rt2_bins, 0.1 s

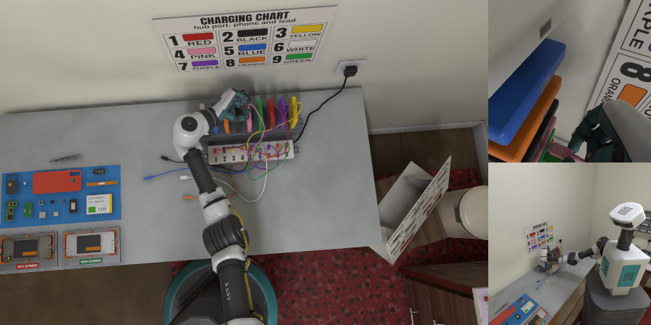R 448 -634 1013, -67 -60 -43, 67 -74 -1, 0, tips 19 37 105, 18 58 107, 6 45 63, -10 43 56, -22 42 51. Base. Camera 206 -383 2091, 13 -11 -99, -69 -72 -1

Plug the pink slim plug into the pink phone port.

0 128 128 128 128 128 128 255 128 128 128 128 128 128 128 128 128 128 128 128 128 128 128 128 128 128
